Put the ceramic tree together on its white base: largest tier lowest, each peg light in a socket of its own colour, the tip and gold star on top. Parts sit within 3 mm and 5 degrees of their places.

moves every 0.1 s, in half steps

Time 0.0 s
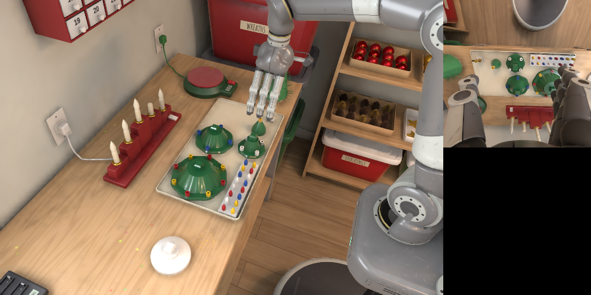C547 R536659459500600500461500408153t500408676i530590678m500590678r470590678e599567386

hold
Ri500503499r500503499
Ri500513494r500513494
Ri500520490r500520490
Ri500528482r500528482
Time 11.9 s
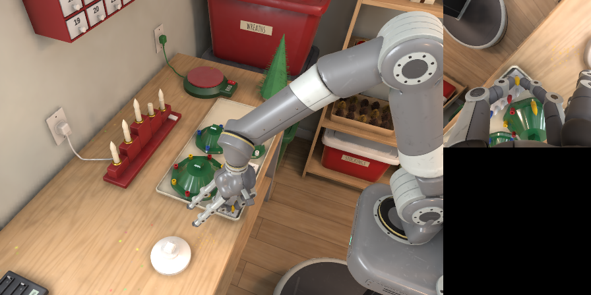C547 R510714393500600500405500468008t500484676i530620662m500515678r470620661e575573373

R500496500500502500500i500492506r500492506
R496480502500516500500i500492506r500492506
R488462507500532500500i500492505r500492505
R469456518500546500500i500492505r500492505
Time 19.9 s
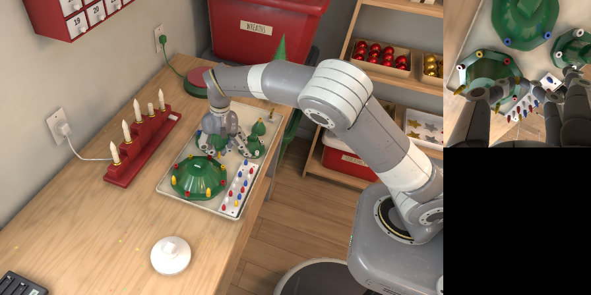C547 R496706442501600500598499519006t500485675i530598675m500514677r470599676e547592369

R409492524500514502500
R411498522500514502500
R419502522500514502500
R439508517500510502500
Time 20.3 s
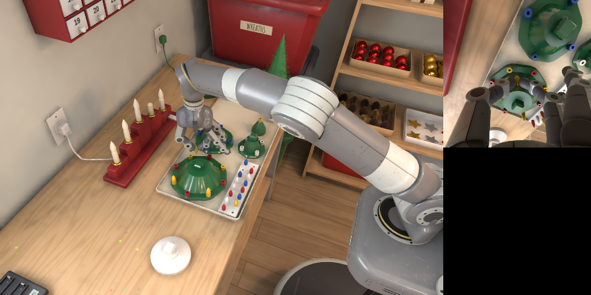C547 R479706447501600500600499509006t500485675i530597676m500514677r470602674e537605374

R464514510500506502500
R484510505
hold
hold
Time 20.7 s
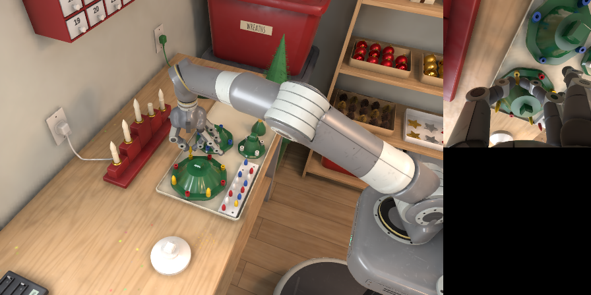C547 R474708448500600500600500507006t500485675i530597676m500514677r470602674e535609377

hold
R500508498
R502516498
R502518500
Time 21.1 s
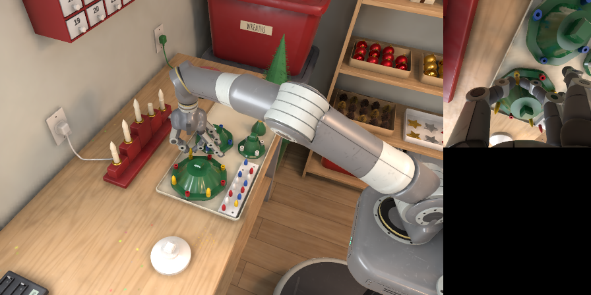C547 R474710448500600500600500507006t500485675i530597676m500514677r470602674e535609376

R500516500
R500510500
hold
hold
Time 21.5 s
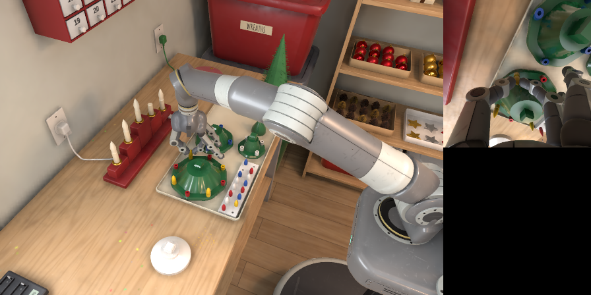C547 R474712448500600500600500507006t500485675i530597676m500514677r470602674e534610376

R500508500
R500514500
R500512500
hold
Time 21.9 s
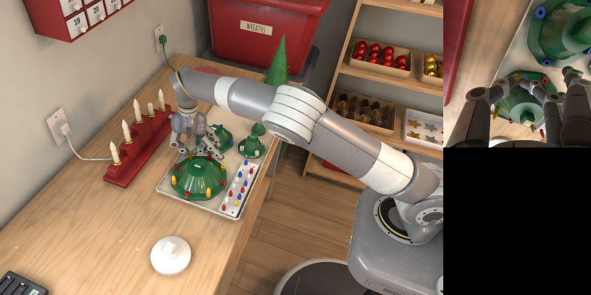C547 R474713448500600500600500507006t500485675i530597676m500514677r470602674e534611377

hold
Rt500503499m500495498r500503498
R500502498t500501500m500500501r500501500
Rt500498500m500502500
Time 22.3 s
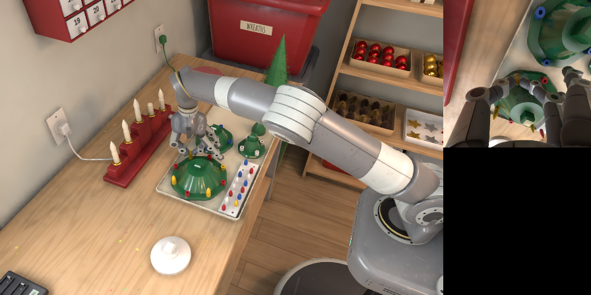C547 R474713448500600500600500507007t500485676i530597676m500514677r470602674e534611377

R500500500t500497500m500503500
R502488500t500496500m500504500
R506470500500502500500t500496500i500502499m500503500
R524452493500506500500t500496500i500511494r500509494
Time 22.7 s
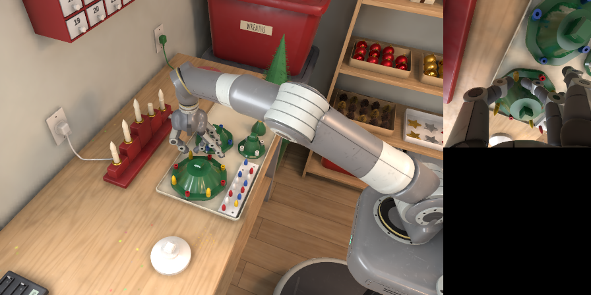C547 R475709448500600500600500506015t500480676i530598675m500518678r470603673e535609376

R547444486500512500500i500516490r500513491
R573460480500514500500i500520487m500501500r500516489
R591484474500514500500t500499500r500514489
R597502473500516498500i500512491e540454458
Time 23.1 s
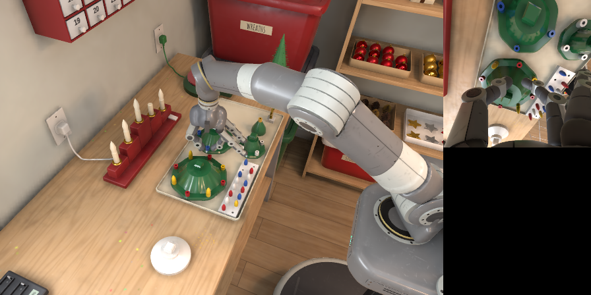C547 R492702443499600500600501495018t500478676i530619662m500519678r470619662e543597369

R599510473500516498500i500506494e536462462
R599516473500516498500i500504496r500505496
R599518473500516498500i500504496
R597520473498514498500i500503497r500505496
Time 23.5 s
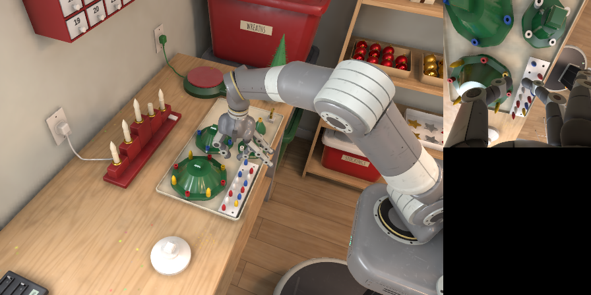C547 R513706437499600500599501483018t500478676i530620661m500519678r470623659e552588361

R591526474498514498500i500503497r500502498
R567536481500512498500i500503497
R542544490500508498500i500503497r500501499
R518540495i500506495
